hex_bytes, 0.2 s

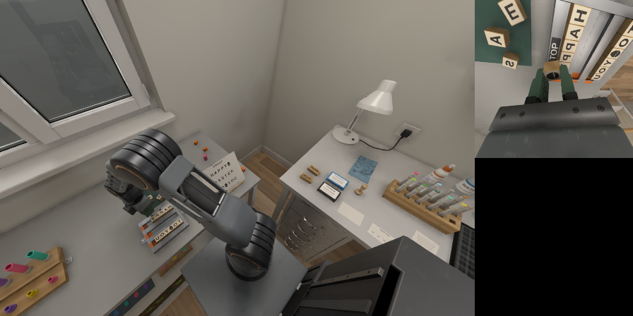R -386 668 288, 7 100 -7, 90 -9 -43, 23. Base. Camera 742, 0 75 66, 100 0 0

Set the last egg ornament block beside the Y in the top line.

6A484C8677CF80CAECCBD800800800
